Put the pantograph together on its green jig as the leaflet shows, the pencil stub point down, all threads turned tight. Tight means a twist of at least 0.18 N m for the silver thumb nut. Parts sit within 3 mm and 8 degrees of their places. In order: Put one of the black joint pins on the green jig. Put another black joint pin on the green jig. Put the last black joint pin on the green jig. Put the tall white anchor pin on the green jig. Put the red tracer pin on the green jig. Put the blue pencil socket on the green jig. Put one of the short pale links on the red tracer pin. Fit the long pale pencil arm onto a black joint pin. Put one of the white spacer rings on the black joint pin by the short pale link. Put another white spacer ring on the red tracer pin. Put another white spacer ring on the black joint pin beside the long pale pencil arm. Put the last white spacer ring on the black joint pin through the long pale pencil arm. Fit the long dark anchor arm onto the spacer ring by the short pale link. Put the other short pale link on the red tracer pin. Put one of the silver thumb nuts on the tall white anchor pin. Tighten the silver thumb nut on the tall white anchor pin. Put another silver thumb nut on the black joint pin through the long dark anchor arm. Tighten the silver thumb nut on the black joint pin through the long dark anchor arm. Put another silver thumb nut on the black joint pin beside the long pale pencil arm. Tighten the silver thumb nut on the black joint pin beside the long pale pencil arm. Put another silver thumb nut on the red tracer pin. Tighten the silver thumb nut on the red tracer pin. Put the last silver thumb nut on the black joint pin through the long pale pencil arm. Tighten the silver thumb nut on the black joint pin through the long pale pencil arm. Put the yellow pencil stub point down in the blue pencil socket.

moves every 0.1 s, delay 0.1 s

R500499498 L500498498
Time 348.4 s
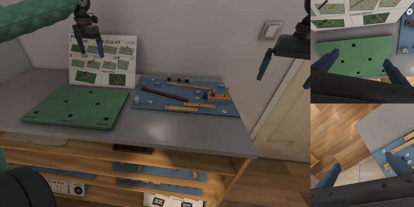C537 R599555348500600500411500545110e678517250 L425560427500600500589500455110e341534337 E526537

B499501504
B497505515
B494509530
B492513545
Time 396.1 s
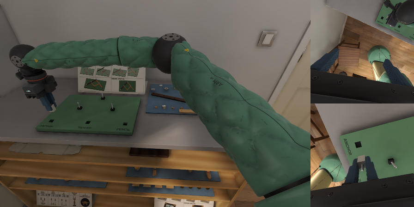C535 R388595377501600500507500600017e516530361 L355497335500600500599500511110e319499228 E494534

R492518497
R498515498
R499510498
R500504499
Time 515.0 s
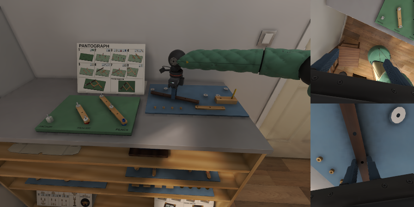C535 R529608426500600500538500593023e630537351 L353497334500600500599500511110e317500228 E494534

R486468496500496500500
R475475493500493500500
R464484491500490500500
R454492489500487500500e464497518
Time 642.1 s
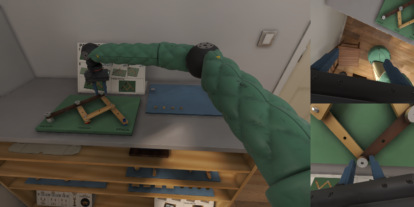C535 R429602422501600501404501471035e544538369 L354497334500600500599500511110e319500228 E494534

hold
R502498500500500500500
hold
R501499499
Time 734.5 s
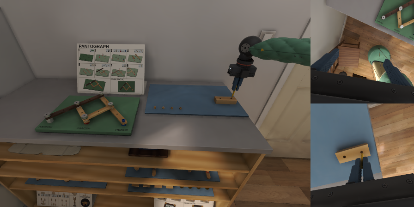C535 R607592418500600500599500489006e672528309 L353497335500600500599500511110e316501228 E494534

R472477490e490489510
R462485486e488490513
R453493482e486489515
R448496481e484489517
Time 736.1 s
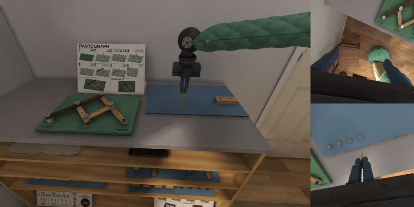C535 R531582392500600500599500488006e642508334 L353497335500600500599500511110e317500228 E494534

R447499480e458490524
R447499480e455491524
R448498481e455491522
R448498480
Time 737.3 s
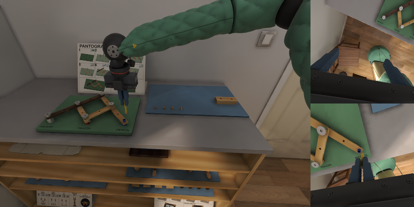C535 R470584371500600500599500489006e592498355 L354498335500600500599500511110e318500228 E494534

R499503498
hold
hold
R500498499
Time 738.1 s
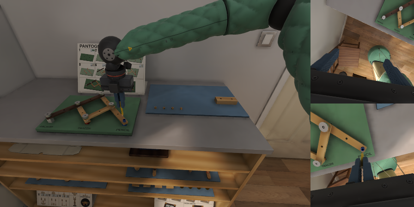C535 R467586370500600500599500489006e589498356 L354498335500600500599500511110e318500228 E494534

R502504500
R502504500
R501505500
R501505500
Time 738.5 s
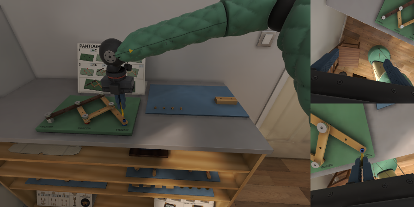C535 R468588370500600500599500489006e589500357 L354498335500600500599500511110e318500228 E494534

R501504499
R501504499
R501504499
R501505499
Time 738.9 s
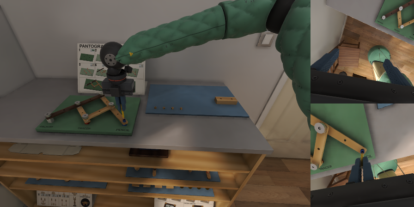C535 R468590370500600500599500489006e589501357 L354498335500600500599500511110e318500228 E494534

R501504499
R501505499
R502504499
R502505499
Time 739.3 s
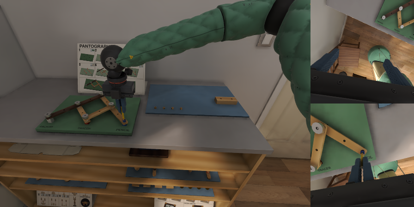C535 R467593370500600500599500489006e589502358 L354498335500600500599500511110e318500228 E494534

R501504499
R501505499
R501505499
R501505499
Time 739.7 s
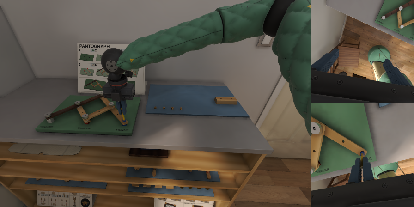C535 R468595370500600500599500489006e588503358 L354498335500600500599500511110e318500228 E494534

R501504499e494503502
R501504499
R501504499
R501505499
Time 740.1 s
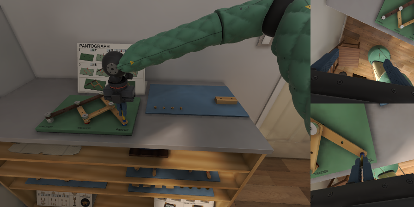C535 R468597370500600500599500489006e588503358 L354497335500600500599500511110e318500228 E494534

R501505499
R501503499
R501502499
hold
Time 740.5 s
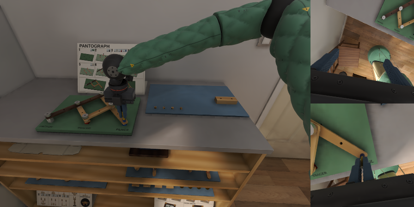C535 R468600370500600500599500489006e588504359 L354497335500600500599500511110e318500228 E494534

hold
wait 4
R502498499
hold
hold
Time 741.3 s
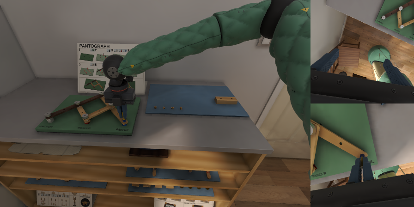C535 R468600370500600500599500489006e588504359 L354497335500600500599500511110e318500228 E494534

hold
R501499499500500500514
hold
hold
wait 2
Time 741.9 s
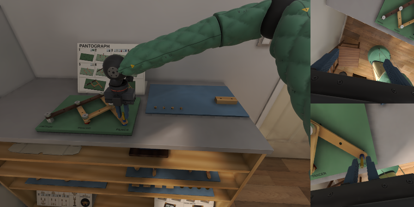C535 R468600370500600500599500489020e588504359 L354497335500600500599500511110e318500228 E494534

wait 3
R501494499501500500525
R501488499
R502478499
R504470499
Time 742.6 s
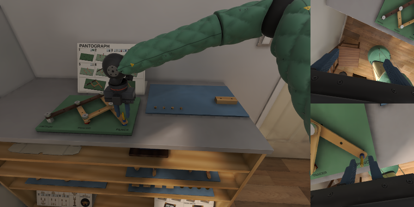C535 R468598370500600501599500489041e588503358 L354497335500600500599500511110e318500228 E494534

R508462498
R515459497
R523459496
R530461496e527487486
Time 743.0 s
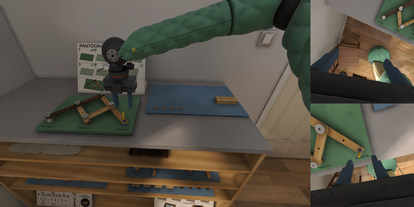C535 R471584370500600501599500489045e593498355 L354497335500600500599500511110e318500228 E494534

R534463496e529488484
R535463496e531490483
R532467495e527494486
R527472496e523495488
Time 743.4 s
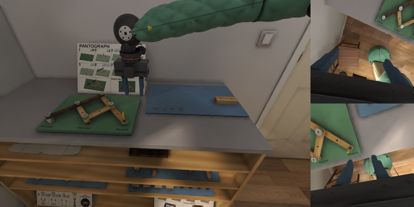C535 R484569369500600501599500489045e607492347 L354497335500600500599500511110e318500228 E494534

R519481497
R513488498
R507493499
R503497499
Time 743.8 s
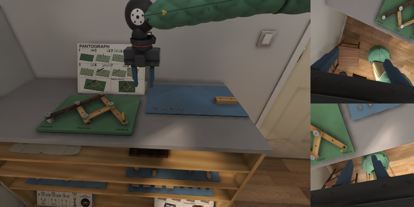C535 R492560368500600501599500489045e616490342 L354498335500600500599500511110e317500229 E494534

hold
hold
hold
hold
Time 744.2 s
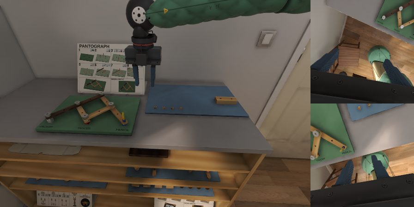C535 R492560367500600501599500489045e616490341 L354498335500600500599500511110e318500228 E494534

hold
hold
hold
hold
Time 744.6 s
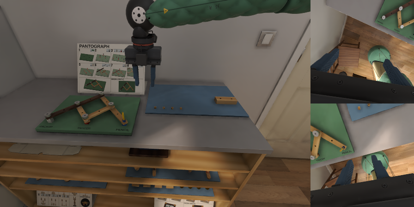C535 R492560367500600501599500489045e616490342 L354497335500600500599500511110e318500228 E494534

done
